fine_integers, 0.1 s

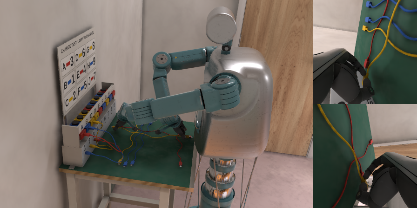R 194 -74 24, -57 -6 -82, 10 -100 0, 4, tips 17 34 106, 19 59 108, 7 45 62. L 563 -72 23, 57 -4 -82, 7 100 0, 4, tips 18 -33 106, 18 -59 108, 7 -45 62. Base. Camera 155 1277 847, 13 -89 -43, -98 -17 5
19443,-7368,2368,29620,1430,-9310,363,1702,3366,10601,1949,5927,10770,672,4532,6231,56319,-7158,2338,932,25272,-275,393,1753,-3332,10632,1817,-5910,10791,669,-4539,6247,0,0,0

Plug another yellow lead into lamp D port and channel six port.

20199,-7891,2666,29322,2423,-9216,0,1792,4007,10295,2022,5232,10376,676,4507,6240,56016,-7009,2938,863,25270,-314,46,1781,-4039,10248,1937,-5197,10395,673,-4493,6281,2,0,0
